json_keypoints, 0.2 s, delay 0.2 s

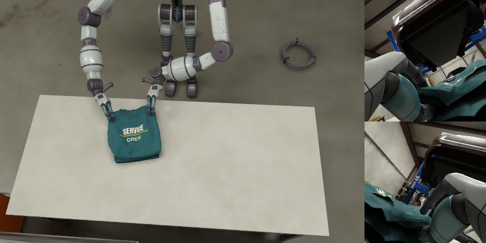R 748 -342 862, 71 43 -56, 51 23 83, 26, tips 21 35 153, 30 81 155, 6 82 154. L 691 -104 864, 83 -2 -55, -55 -4 -83, 27, tips 21 -35 153, 30 -82 155, 6 -82 154. Base. Camera 1556 213 2638, -41 -6 -91, -8 100 -3
{"right": {"points": [662.5, -393.8, 928.5, 736.1, -347.1, 842.8, 759.3, -336.5, 880.8], "thumb": [21.4, 35.1, 152.9], "index": [30.4, 81.0, 155.0], "middle": [5.7, 81.5, 154.0]}, "left": {"points": [591.4, -101.4, 930.8, 678.2, -105.3, 844.8, 704.2, -103.2, 883.7], "thumb": [21.4, -34.7, 152.8], "index": [29.7, -82.1, 155.3], "middle": [5.9, -81.8, 154.4]}, "base": [0.0, 0.0, 0.000]}

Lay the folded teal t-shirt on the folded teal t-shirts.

{"right": {"points": [665.8, -392.4, 933.5, 736.9, -346.9, 843.8, 765.1, -334.0, 889.9], "thumb": [21.4, 28.8, 152.7], "index": [29.4, 85.0, 154.0], "middle": [5.8, 85.7, 154.0]}, "left": {"points": [595.5, -101.2, 935.9, 680.0, -105.3, 846.6, 710.5, -102.8, 892.2], "thumb": [21.4, -30.7, 152.8], "index": [29.8, -86.1, 154.3], "middle": [5.7, -84.9, 154.6]}, "base": [-0.1, 0.0, 0.000]}
